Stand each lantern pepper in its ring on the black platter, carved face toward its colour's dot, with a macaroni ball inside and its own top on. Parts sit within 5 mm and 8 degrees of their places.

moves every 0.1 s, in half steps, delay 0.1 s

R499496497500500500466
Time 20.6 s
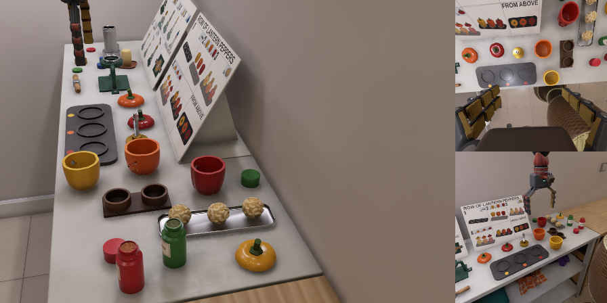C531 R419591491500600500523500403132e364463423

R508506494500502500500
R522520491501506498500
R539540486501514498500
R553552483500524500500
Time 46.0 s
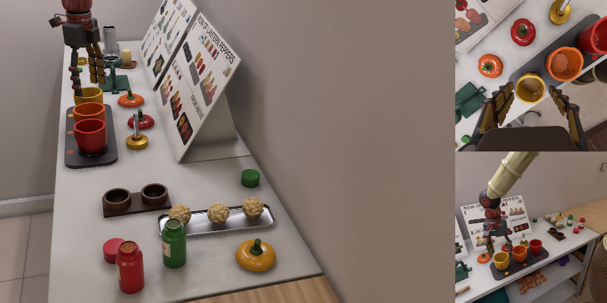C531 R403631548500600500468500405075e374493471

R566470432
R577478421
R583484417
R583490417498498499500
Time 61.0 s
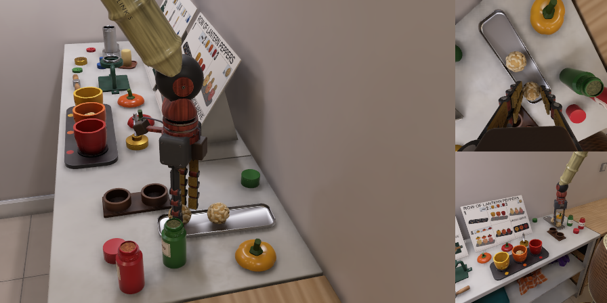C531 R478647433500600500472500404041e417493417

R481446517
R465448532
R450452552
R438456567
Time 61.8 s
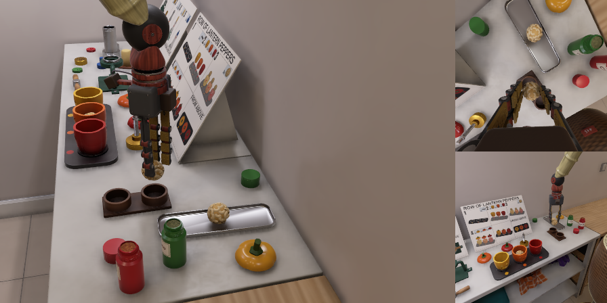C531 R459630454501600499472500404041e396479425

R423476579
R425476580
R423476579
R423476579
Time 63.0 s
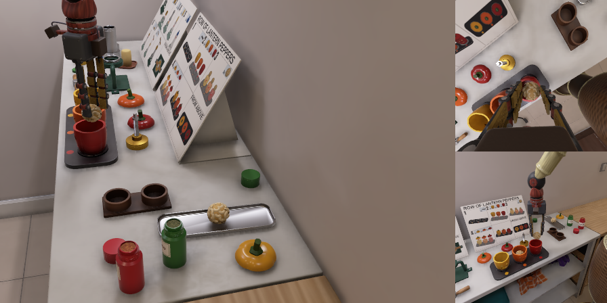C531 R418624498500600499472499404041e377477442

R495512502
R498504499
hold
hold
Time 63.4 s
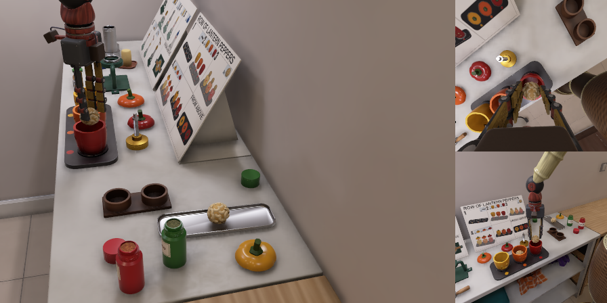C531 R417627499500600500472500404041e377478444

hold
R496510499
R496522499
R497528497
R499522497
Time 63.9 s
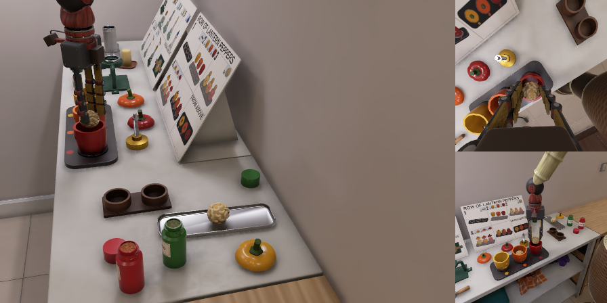C531 R417630499500600500472500404041e379480446

R497516497
R497508497502502501510
R499502497502500501509
R499498497500500500500
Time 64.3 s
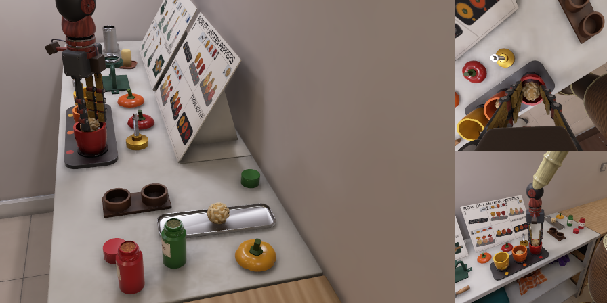C531 R417634499500600500471500404041e380481447

hold
hold
hold
hold
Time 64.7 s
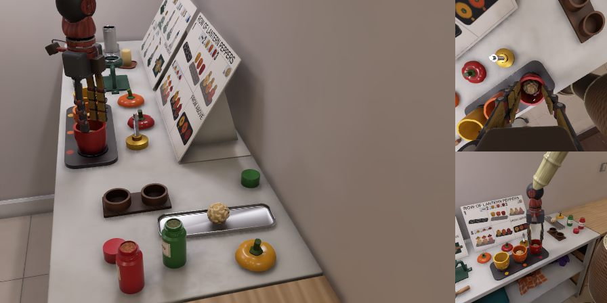C531 R417634499500600500471500404050e380481447

hold
R507486492500500500510
R519476483
R537474467
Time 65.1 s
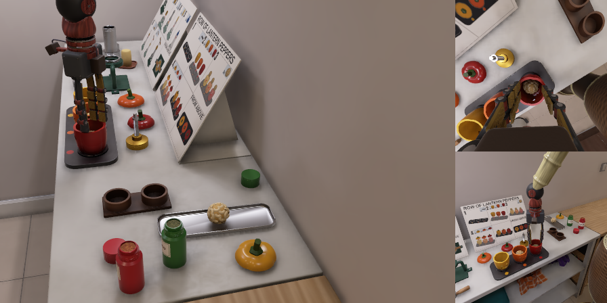C531 R418633498500600500471500404050e380480446

R556480450
R573488437
R584494430
R590498426
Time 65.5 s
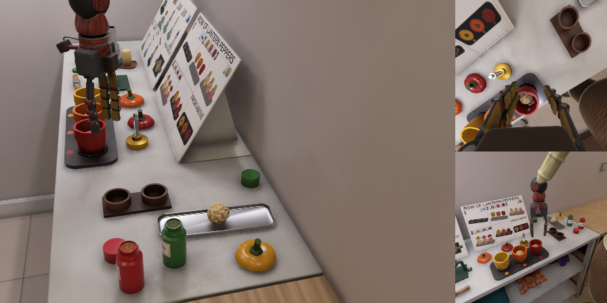C531 R431630488499600500471500404060e386479439

R591500424
R589502423
R589502423499500497500
R591502424
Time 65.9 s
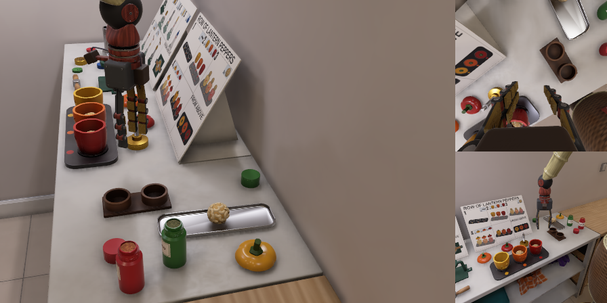C531 R450630473499600501471500404060e396481432

R591500424
R590500426
R590502426
R591504424
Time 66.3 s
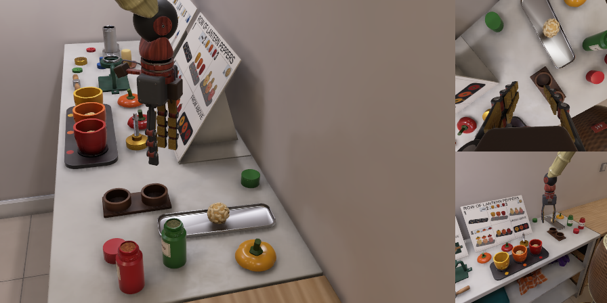C531 R469631458499600501471500404060e406485426

R588504425
R582504429
R575506438
R564510446
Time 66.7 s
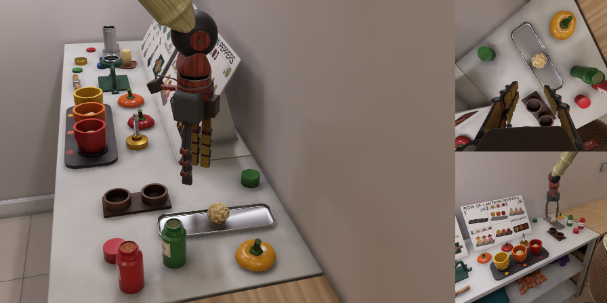C531 R489633442499600501471500404060e416491420

R551512457
R534512470
R520512479
R508510488
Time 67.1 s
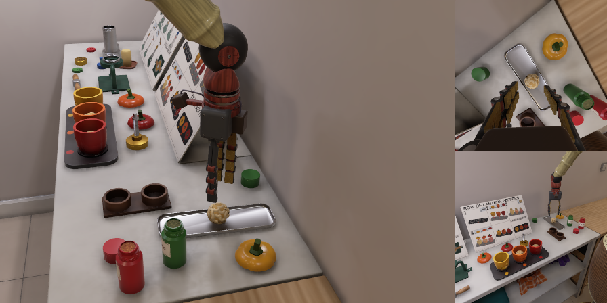C531 R497636435499600500471500404060e422495417

R502504494
hold
hold
R500514500
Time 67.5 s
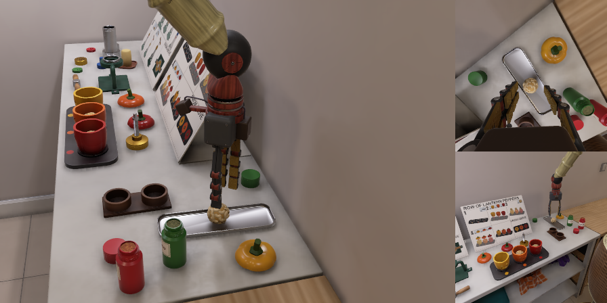C531 R497637435500600500471500404060e422496417

R500532500
R500542500
R500536500501500498492
R498526499
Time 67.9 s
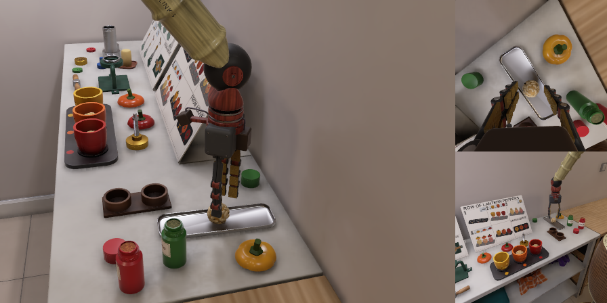C531 R498645435500600500471500404060e426500418

R496516499
R499506497
hold
hold
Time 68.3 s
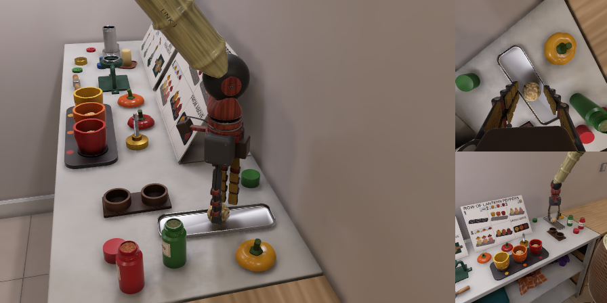C531 R498648435500600500471500404053e427502418

R499496497500500500480
hold
hold
hold
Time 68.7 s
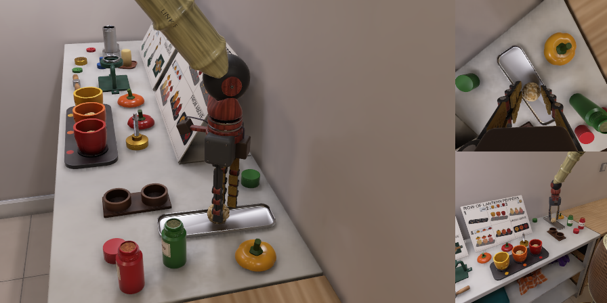C531 R498648435500600500471500404044e427502418

hold
hold
hold
hold
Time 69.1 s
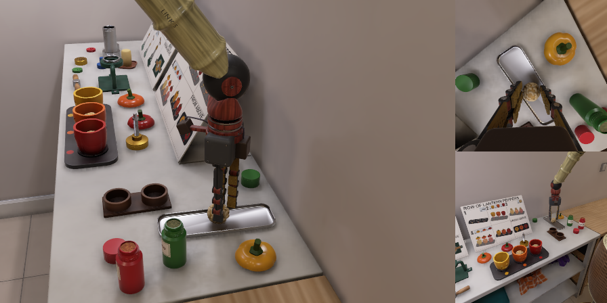C531 R498648435500600500471500404041e427502418

R496474501
R492452504
R486436514
R474438527
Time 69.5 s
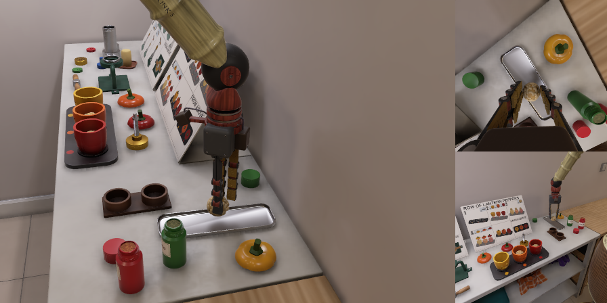C531 R497640436501600500471500404041e423497418

R459442545
R446448562
R435456575
R431464580
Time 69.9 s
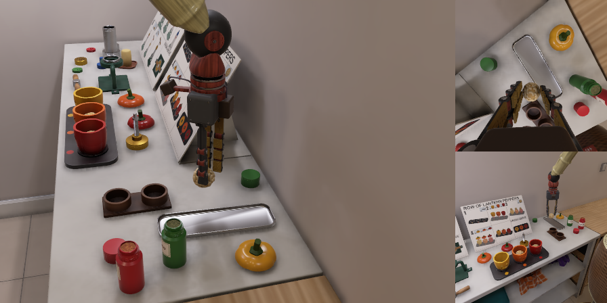C531 R487630449501600500471500404041e413489423

R429472581
R429478581
R429480581
R428480583
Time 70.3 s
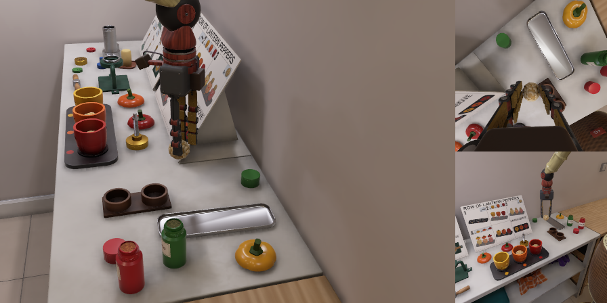C531 R470625468501600499471500404041e403484430

R428480583
R428480583
R428480583
R428480583
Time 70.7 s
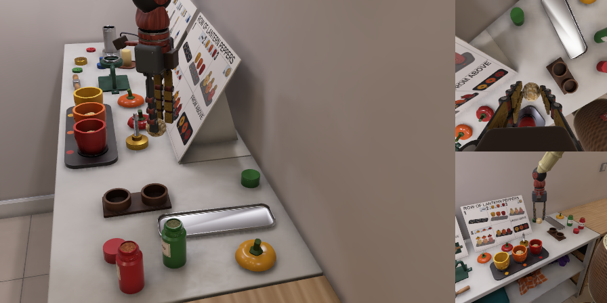C531 R457622484501600499471500404041e395481437

R428480583
R429480581
R429480581
R428480583
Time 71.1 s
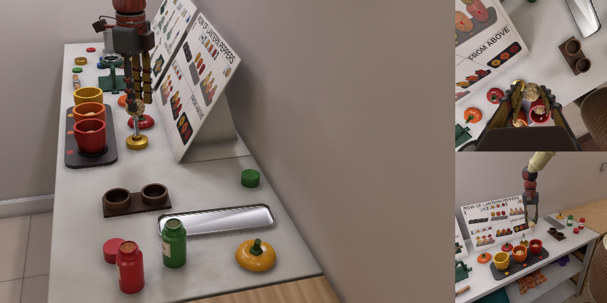C531 R443618502501600499471500404041e387480444

R428480583
R428478583
R428478583
R428480583
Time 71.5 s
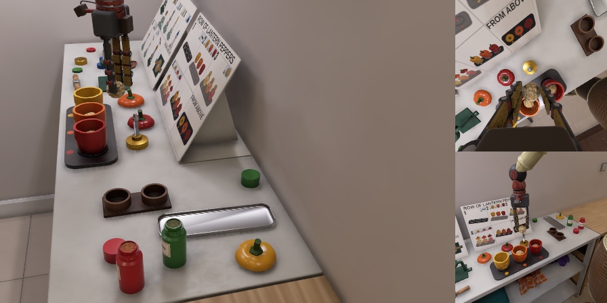C531 R428615519501600499471500404041e380481451

R429484581
R429488581
R431498580
R435510575
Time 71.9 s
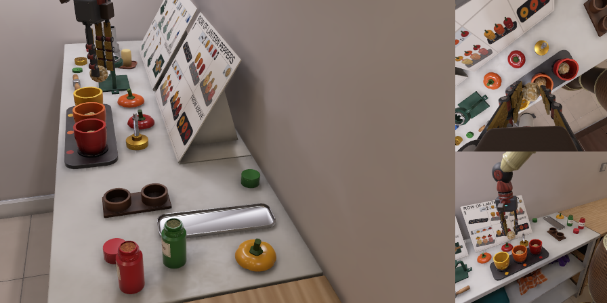C531 R412613539501600499471499404041e375484459

R446524564
R455536548
R470544530
R481544517
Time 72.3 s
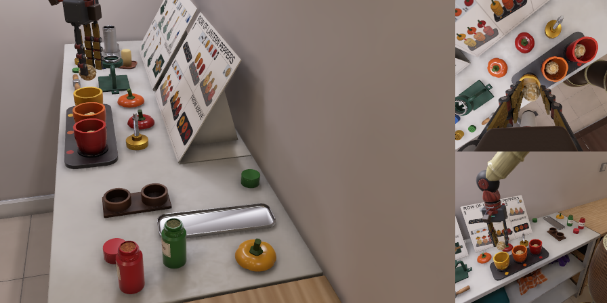C531 R404621548501600499471499404041e372490468

R491536507
R495526502502500501500
R498514499
hold
